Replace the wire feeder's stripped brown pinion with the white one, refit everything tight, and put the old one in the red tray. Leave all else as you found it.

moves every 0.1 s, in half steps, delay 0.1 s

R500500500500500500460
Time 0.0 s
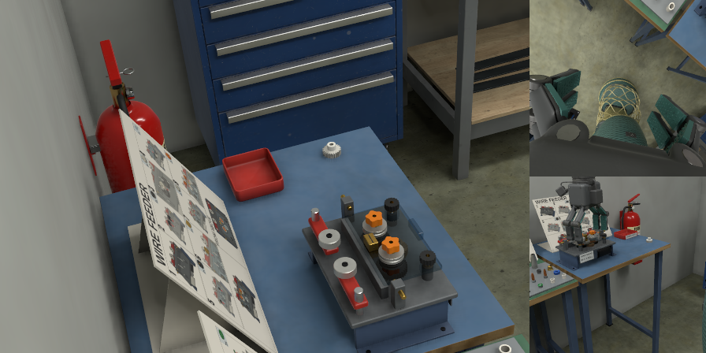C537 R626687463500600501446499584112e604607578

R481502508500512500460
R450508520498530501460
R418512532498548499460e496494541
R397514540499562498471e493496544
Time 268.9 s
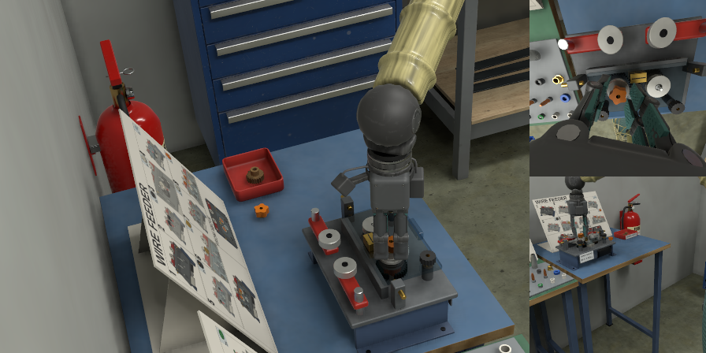C537 R526715486500600500501500600035e583620585

R500500500500382500500e449544539
R500500500500386500500
R500500500500388500500e455544531
R502500499500386500500
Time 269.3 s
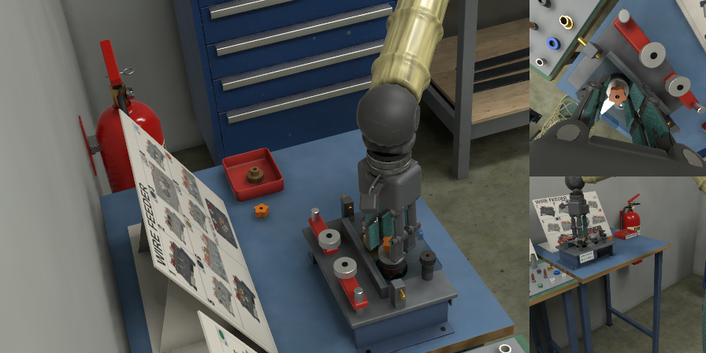C537 R526714486500600500424500565035e572629593

R502502499500386500500e461544524
R502502499500386500500
R500500500500388500500e466542519
R500500500500390500500
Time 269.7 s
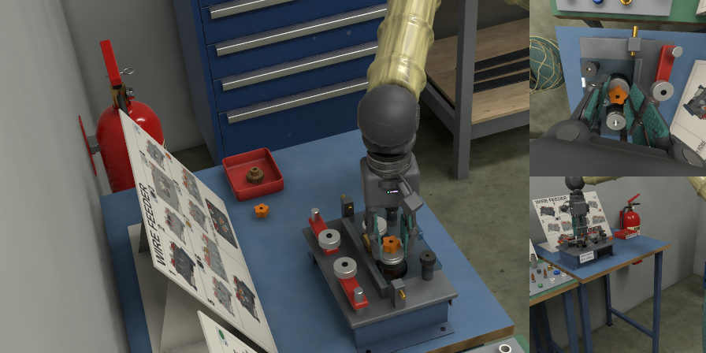C537 R526714485500600500401500485035e564638598

R500500500500390500500e472540513
R501500498500390500500
R501500498500392500500e476538510
R502500499500392500500
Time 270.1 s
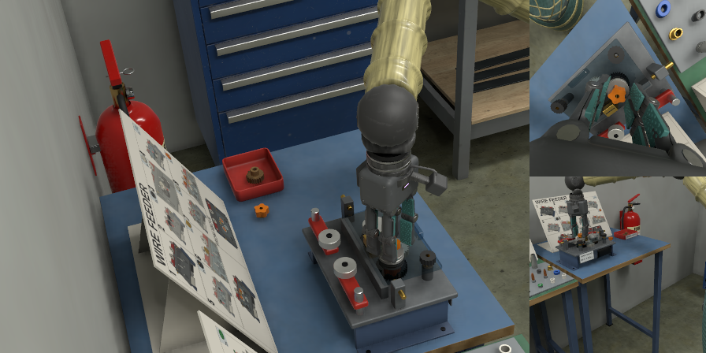C537 R526714485500600500444500417035e558647601

R502500499500392500500e478536509
R500500500500392500500
R500502500500402500464
R502500499500472500500e494510502
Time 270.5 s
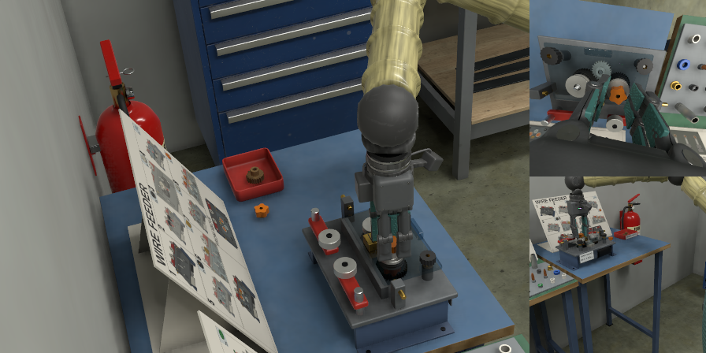C537 R526714485500600500520500402035e553654603

R502500499500556500500
R502498499500600500500e516472497
R502498499500610500500
R502498499500612500500e521466494
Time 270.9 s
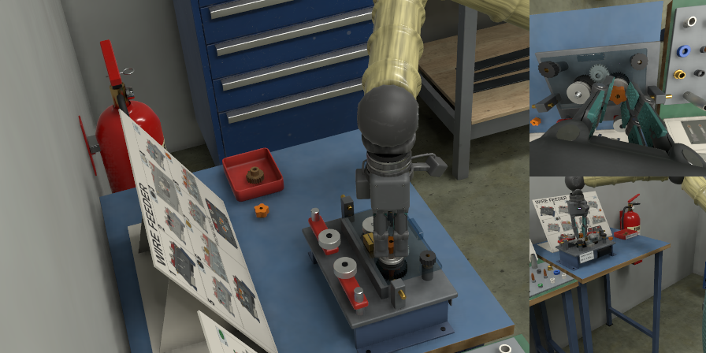C537 R526714485500600500482500402024e554653602

R502498499500610500500
R500498500500608500500
R502498499500608500500e526464488
R499498498500610500500
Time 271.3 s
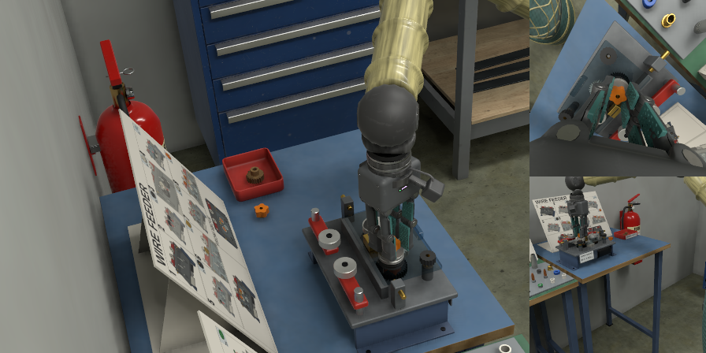C537 R526715486500600500415500447023e559645601

R499498498500612500500e528462483
R499498498500614500500
R499498498500614500500
R499498498500614500500e539458476
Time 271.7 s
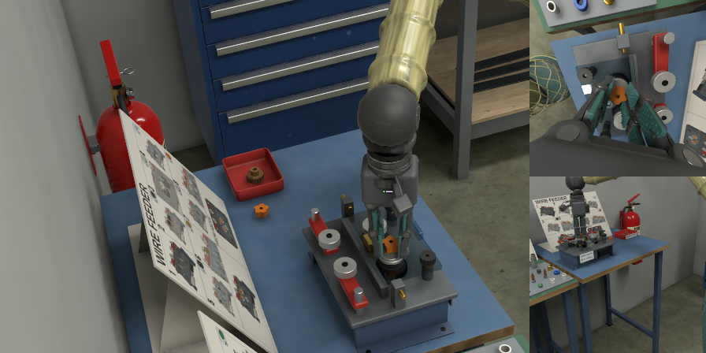C537 R526715486500600500404500527023e565636598

R499498498500614500500
R499498498500614500500e541460471
R499498498499616498500
R499498498499618498500
